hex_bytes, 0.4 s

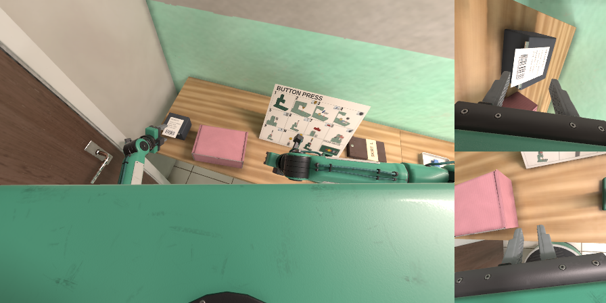R 180 705 301, -12 87 47, 96 23 -18, 22. L -307 789 479, 22 64 74, 18 -77 61, 62. Base. Camera 1695, 0 90 43, 100 0 0

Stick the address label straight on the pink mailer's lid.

800800800800800800CC87FC7C29198017D6825702800800800
